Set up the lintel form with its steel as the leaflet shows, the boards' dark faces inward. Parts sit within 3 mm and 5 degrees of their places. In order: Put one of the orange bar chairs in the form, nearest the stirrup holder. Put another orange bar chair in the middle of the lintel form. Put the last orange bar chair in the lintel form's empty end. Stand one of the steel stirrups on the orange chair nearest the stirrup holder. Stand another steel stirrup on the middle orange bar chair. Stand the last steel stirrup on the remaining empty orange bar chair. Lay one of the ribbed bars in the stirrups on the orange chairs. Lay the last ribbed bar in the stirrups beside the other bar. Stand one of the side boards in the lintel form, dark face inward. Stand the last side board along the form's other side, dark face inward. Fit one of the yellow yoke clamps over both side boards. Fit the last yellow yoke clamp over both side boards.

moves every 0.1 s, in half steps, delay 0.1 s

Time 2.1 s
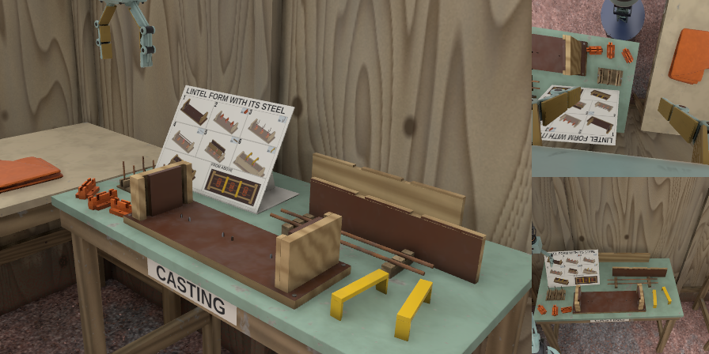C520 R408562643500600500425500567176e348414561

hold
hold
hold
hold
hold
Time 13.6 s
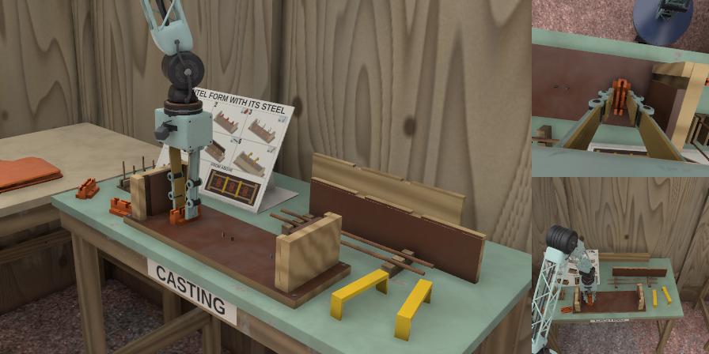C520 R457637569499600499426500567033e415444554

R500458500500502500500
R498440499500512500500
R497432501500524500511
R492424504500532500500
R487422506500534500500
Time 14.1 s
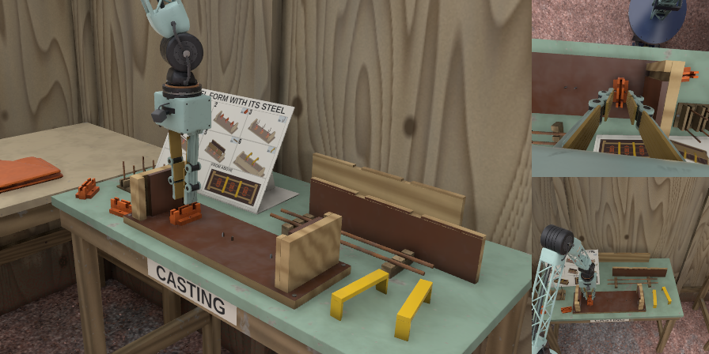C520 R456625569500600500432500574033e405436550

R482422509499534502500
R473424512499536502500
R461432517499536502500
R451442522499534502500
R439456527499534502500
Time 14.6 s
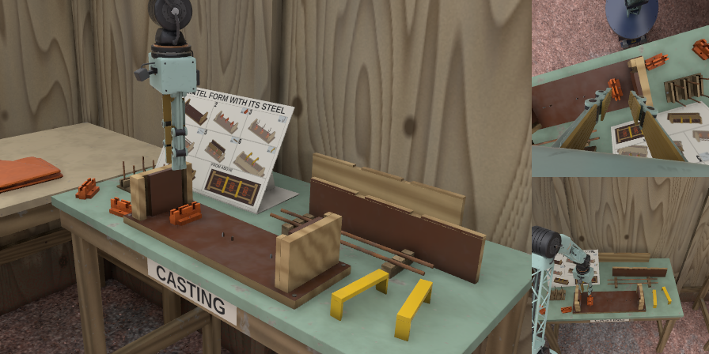C520 R448602573500600500464501593044e381422545

R431472532501536503500
R426490533501536503500
R424506532501536503500
R426522533501534503500
R431536530501534504500
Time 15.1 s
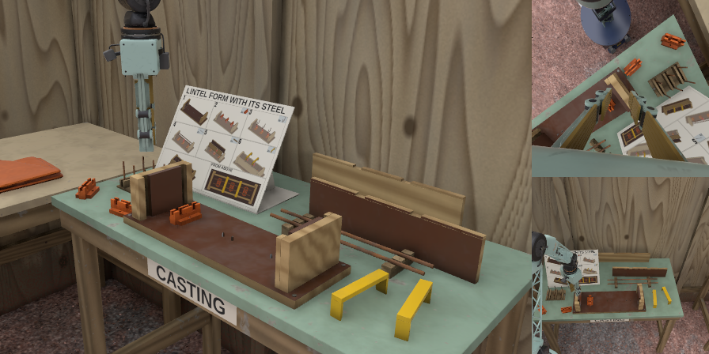C520 R429598581501600499498501600044e368418548

R443554526503536505500
R453566521503536503500
R464574514501534503500
R474578510501534503500
R485578508502534501500
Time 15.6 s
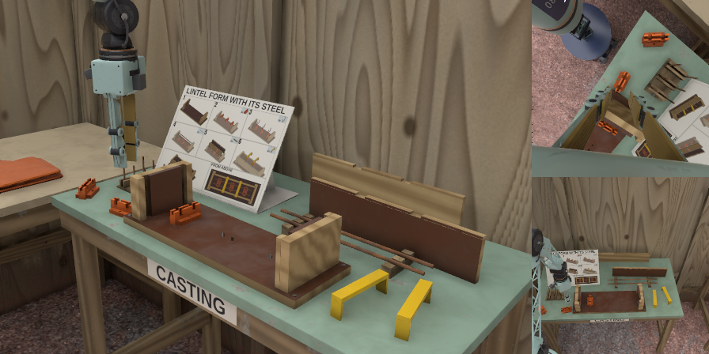C520 R416615587500600499531501595044e377424561

R488570505502530501500
R493554502502524501500
R498540499502518501500
R498526499502512501500
R497518501500506500500
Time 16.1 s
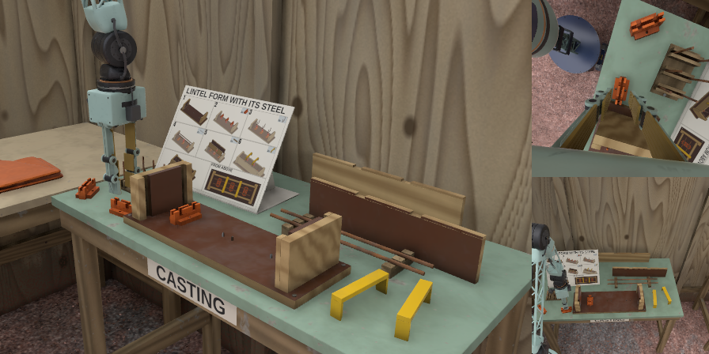C520 R414630587500600500552501585044e388432569

hold
R500502500
hold
hold
R501512503
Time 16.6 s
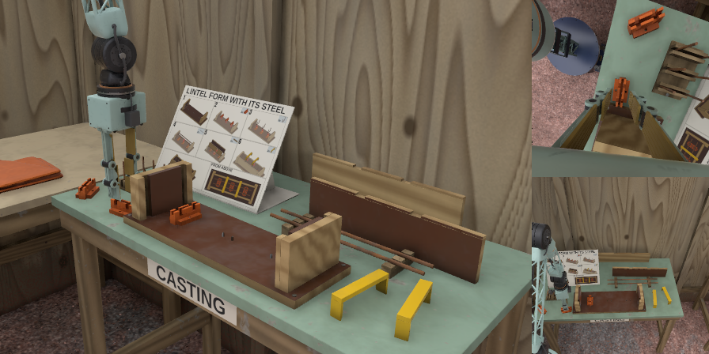C520 R414632587500600500554501584044e390433570

R501526503501502498500
R500536500
R498534499
R500530500
R500522500
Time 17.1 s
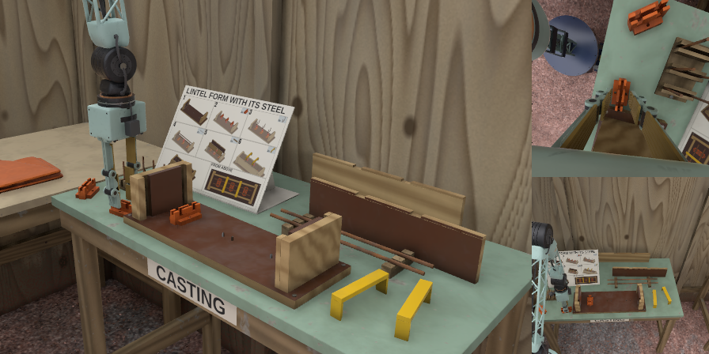C520 R414640588500600500555500583044e397440576

R500510500
R500502500
hold
R500500500502500501467
hold
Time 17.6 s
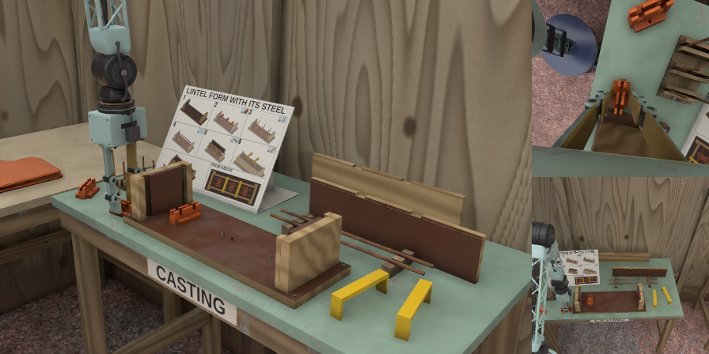C520 R414642588500600500555500584044e398441577

hold
hold
hold
hold
hold
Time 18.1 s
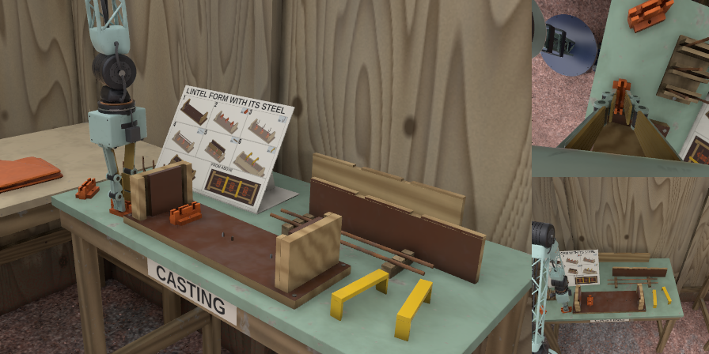C520 R414642588500600500555500584018e399441577

R500500500500500500492
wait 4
R500480500500494500500
R500456500500490500500
R498430499500482500500
R502416501500474500500
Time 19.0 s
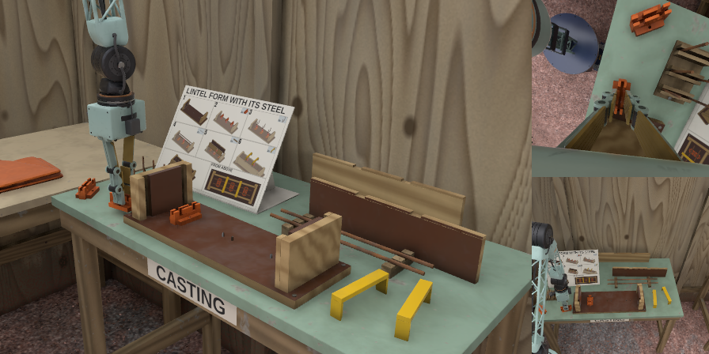C520 R414633588501600501548499588018e390434571

R503404497499470502500
R510400495499468502500
R523402486499466502500
R538412479497466501500
R558434464497468501500
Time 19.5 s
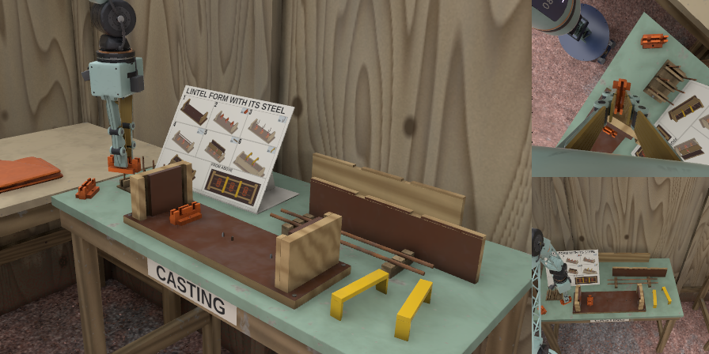C520 R418607585500600501519499598018e370419553

R575456455498468499500
R588482448498466499500
R591500445499468497500
R592514443497468497500
R590518443497466495500
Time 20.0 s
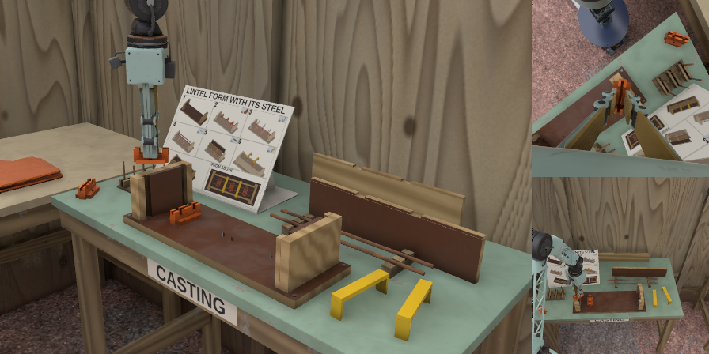C520 R441602571498600502487498599018e380421544

R590520443497466495500
R590520443497468495500
R590522443497468495500
R589524445496466494500
R587532446497466495500
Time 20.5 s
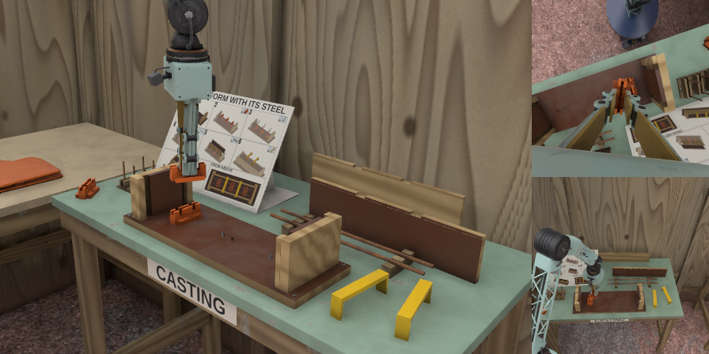C520 R465607556498600501456498590018e397429538

R584542449497468497500
R574560452497468495500
R561574461497468495500
R542576474497472495500
R523568486499476496500
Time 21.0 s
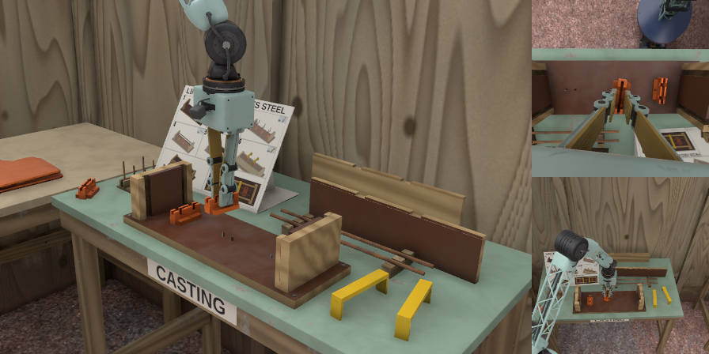C520 R483623545498600500431498573018e418442534

R511552493499484496500
R503536497499490496500
R500520500
R500512500
hold
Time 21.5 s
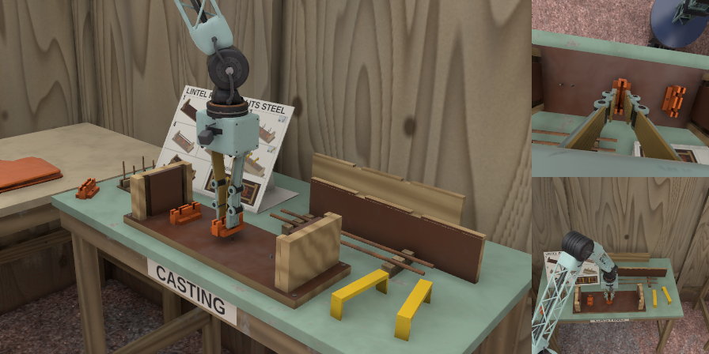C520 R484632544500600500425500566018e423447535

hold
hold
hold
R500506500
R501512498
R503518499
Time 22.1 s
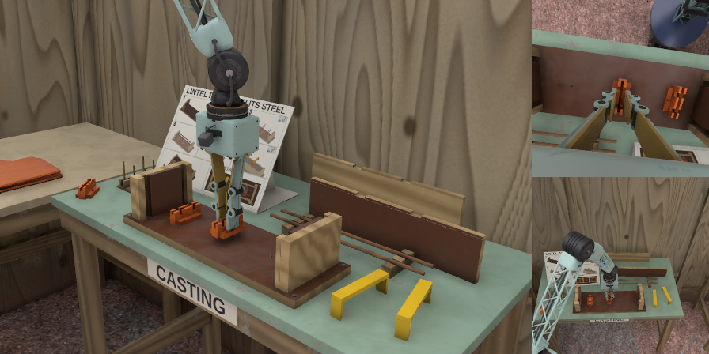C520 R484633544500600500425500567018e424447535

R500516500
R499516502
R500512500
R500508500
hold
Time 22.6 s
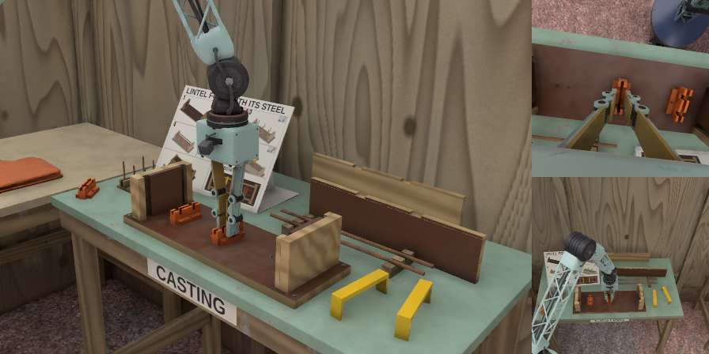C520 R485637544500600500425500567018e426450535

hold
R500502500499500502515
hold
hold
hold
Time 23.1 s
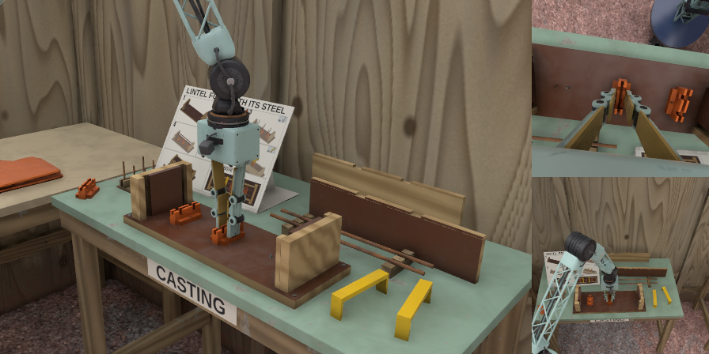C520 R485637544499600500425500567033e427450535

hold
hold
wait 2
R500478500
R497454501
R487430508500496500500
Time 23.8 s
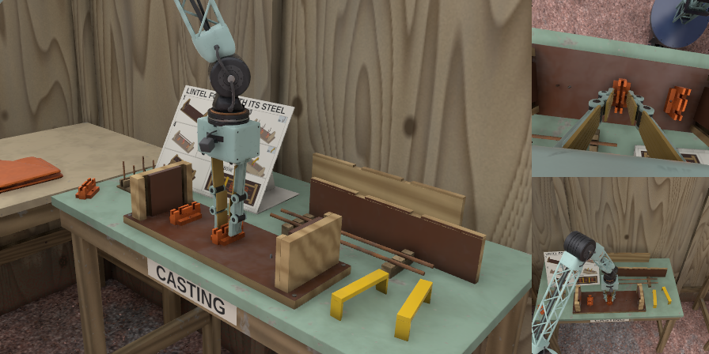C520 R484632544500600500425500567033e423447535

R475420519500490500511
R453422535500486500500
R434434548499486502500
R422450559499486502500
R415462563499486502500
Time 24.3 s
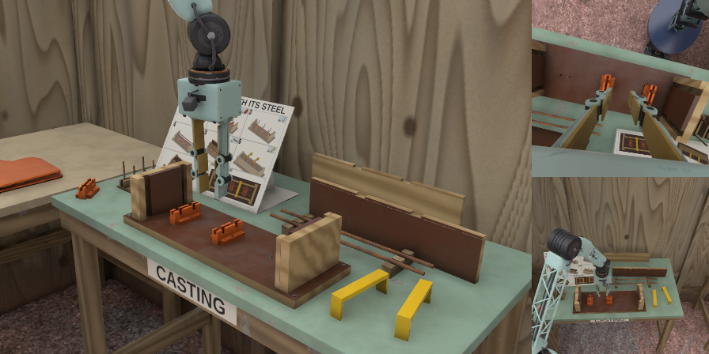C520 R470613555501600500418501557044e403432539

R412472564501486504500
R412480564501486504500
R410484565501486504500
R409488567503486505500
R410492565503486505500
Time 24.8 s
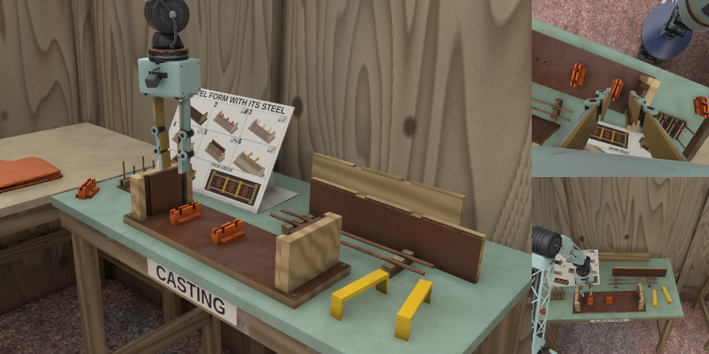C520 R446607572502600498411502546044e385424547

R410494565503486505500
R407496567503486505500
R410498565503486505500
R410502565503486505500
R407506567503486505500
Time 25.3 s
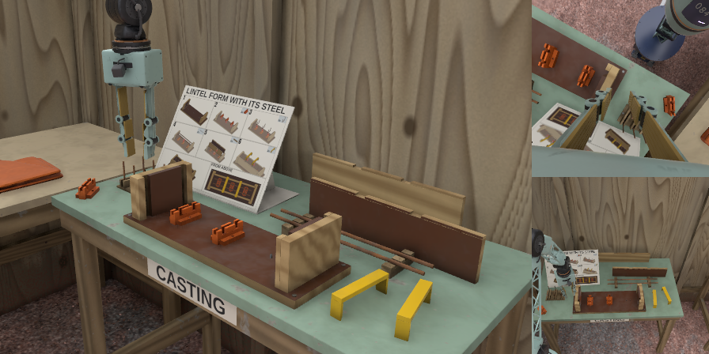C520 R421606590502600498406502534044e370420556

R409508567505486504500
R408512565504486506500
R410520565503486505500
R411532566503486505500
R415542561504486506500
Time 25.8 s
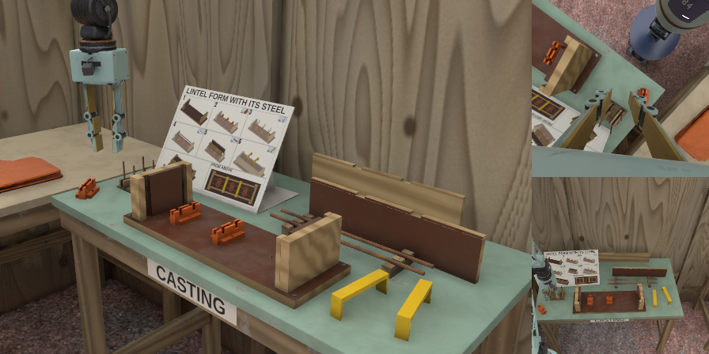C520 R399609606502600498403503522044e361420565

R423552555504486506500
R435568546504486506500
R451576535503488505500
R472568521503490505500
R484552510503494503500
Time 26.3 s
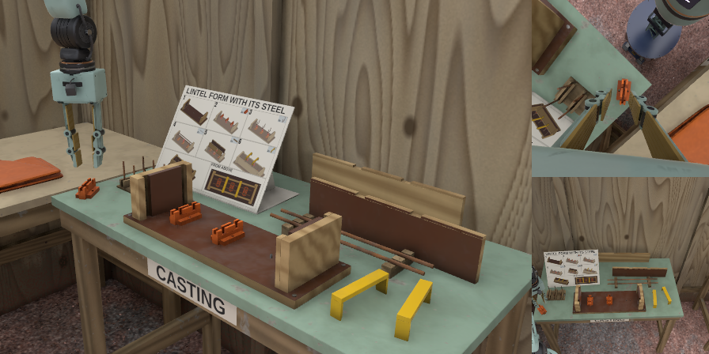C520 R381626619501600498401502510044e360428586

R495532503503496503500
R497520501
hold
R498504499502500501500
hold
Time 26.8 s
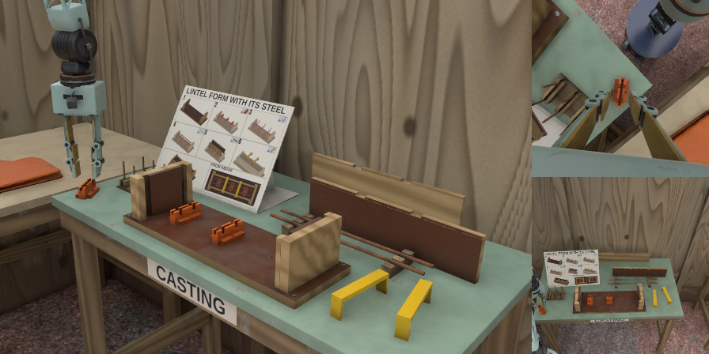C520 R380632620500600499400500507044e364433594

hold
R500512500
R500524500
R499534502
R500536500
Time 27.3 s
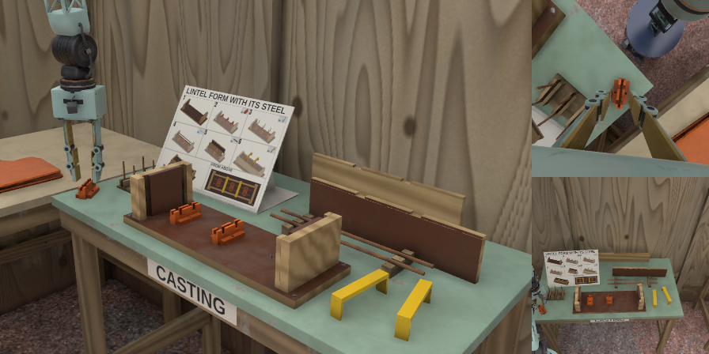C520 R380637620500600500400500507044e367437599

R500530500
R500520500
R498510499
hold
hold
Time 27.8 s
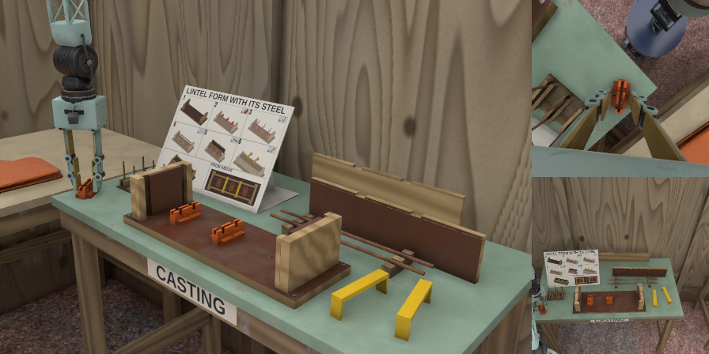C520 R380642620500600500400500507044e370441603

R502500501500500500467
R502500501
hold
hold
hold
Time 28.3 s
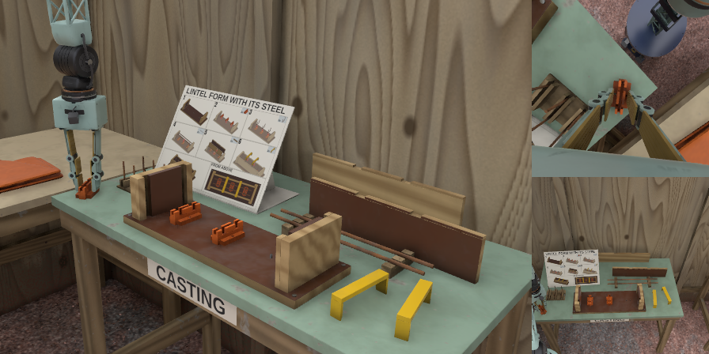C520 R380642620500600500400500507020e370441603

hold
hold
hold
R500480500500500500492
R503454497500502500500
R509428490500506500500
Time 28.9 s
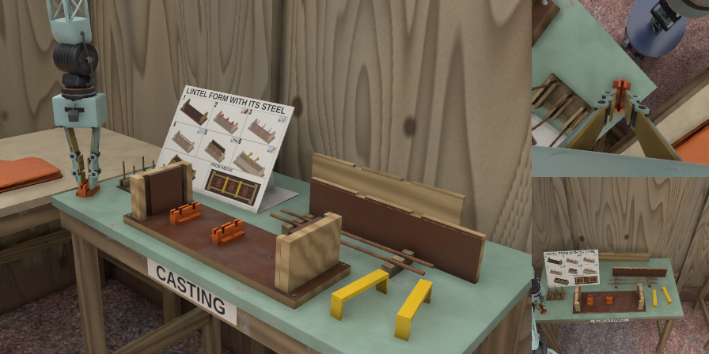C520 R380639620500600500400500507018e369440602

R519416485500510500500
R534412473500510500500
R550418463498510499500
R564430451497510501500
R572442445498512499500
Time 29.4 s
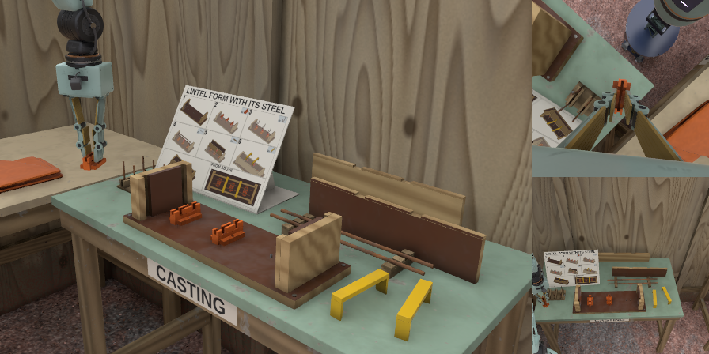C520 R391615611499600501401499517018e362422573

R578454439496512499500
R580464435494510498500
R584474435495510496500
R584480435495512496500
R587488433495512496500
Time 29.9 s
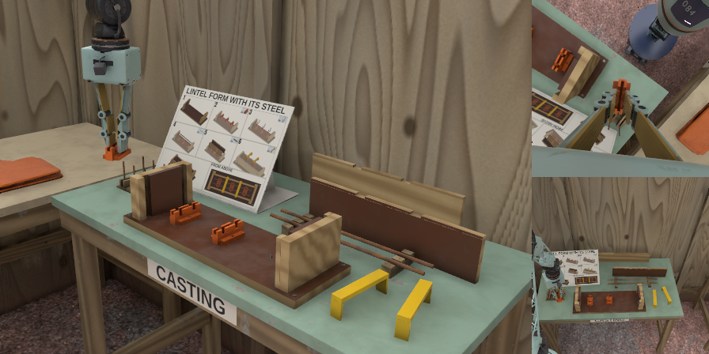C520 R411605596498600502404498526018e365419558

R589492432495510496500
R587496433495510496500
R587498433495510496500
R587500431495510496500
R587502431497512497500
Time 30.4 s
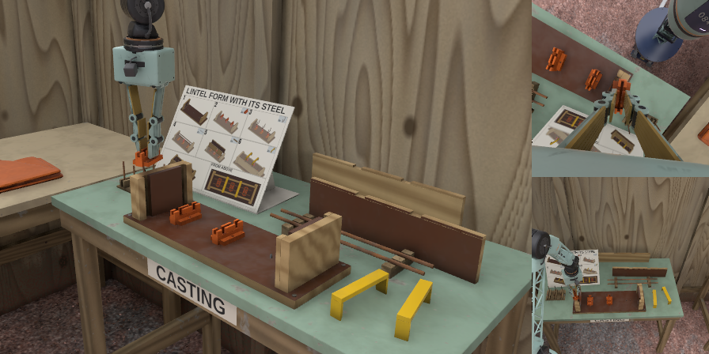C520 R438603576498600501407498537018e379421547

R587506433497512495500
R587508431495510496500
R587510431495510496500
R587512433495510496500
R587512433497510497500
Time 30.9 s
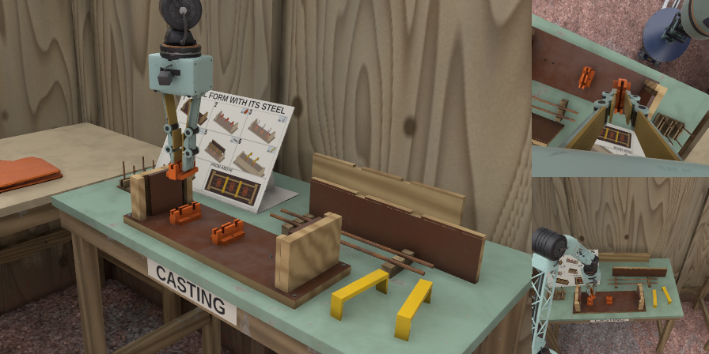C520 R461605558498600501411498546018e393427538

R587514433497510495500
R587516431497512497500
R587518433497512497500
R587522433497510497500
R586526435497510495500
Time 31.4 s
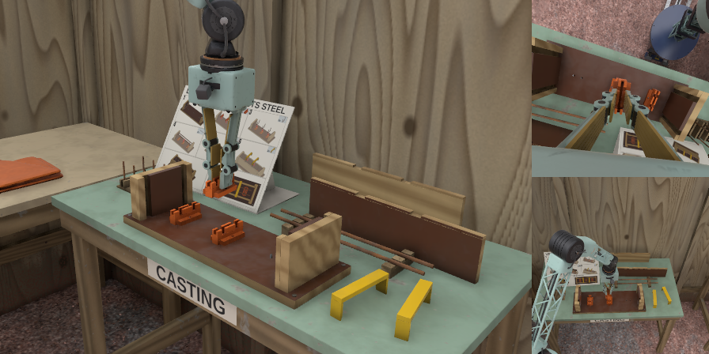C520 R485608540498600501417498555018e409436529

R586532435497510495500
R583538437497510497500
R578548439497510497500
R573556444497512495500
R556564455497510495500
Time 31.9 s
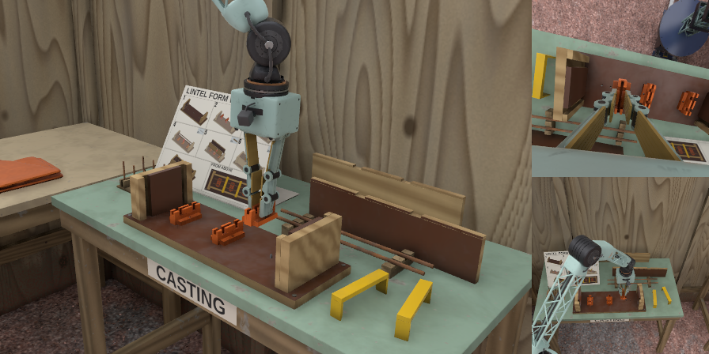C520 R507619523498600501423498563018e427450521

R540564469497508495500
R522554484
R506538494497502495500
R498522499499502497500
R499512502
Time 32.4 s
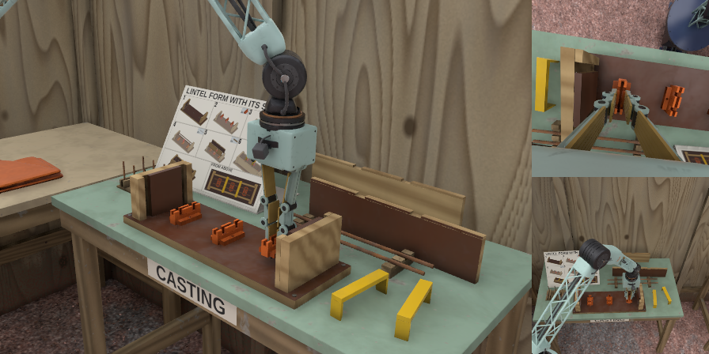C520 R513631519500600500425500567018e435457519

R500506500
hold
hold
hold
R499506502
R499512502
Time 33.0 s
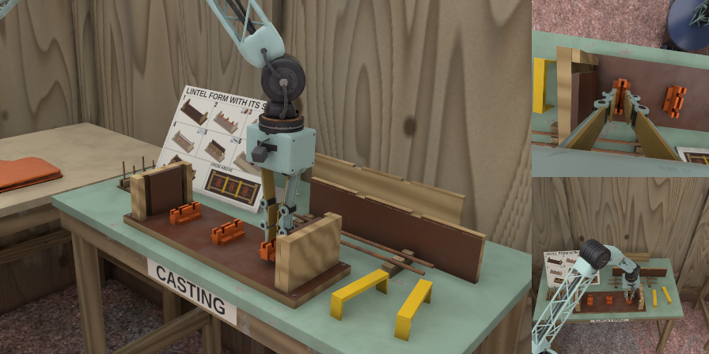C520 R513632519500600500426500567018e436458519

R500516500
R500516500
R500516500
R500514500
hold
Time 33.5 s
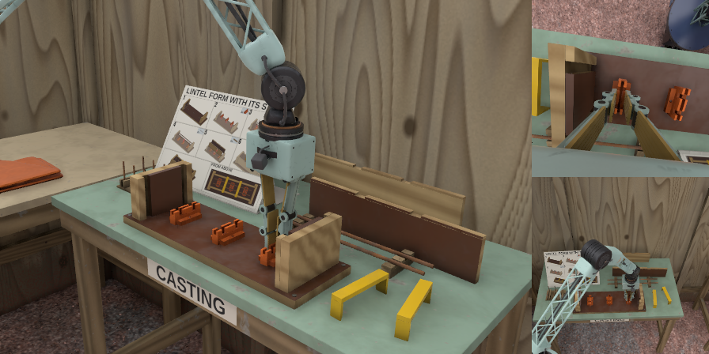C520 R513637519500600500426500567018e438461519

hold
hold
hold
R500502500500500500515
hold
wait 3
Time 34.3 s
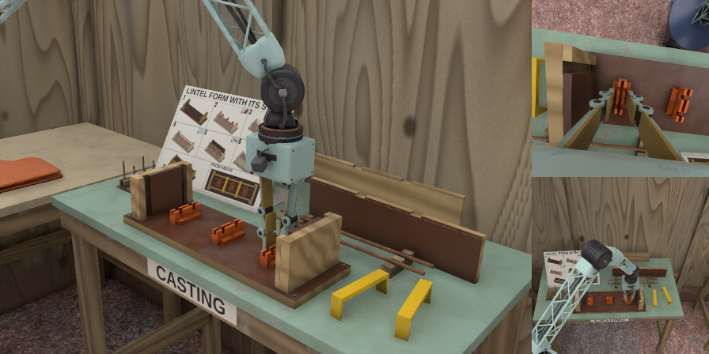C520 R513637519500600500426500567033e438461519

hold
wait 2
R500480500
R500456500
R500430500
R501414503499498502500
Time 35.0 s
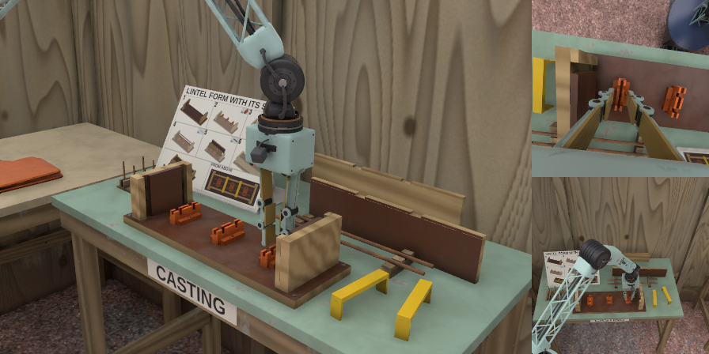C520 R513628519500600500426501567033e433456519

R493404508499496502500
R486408518499492502540
R469428536499484502540
R455450555499476502540
R443474572499470502540
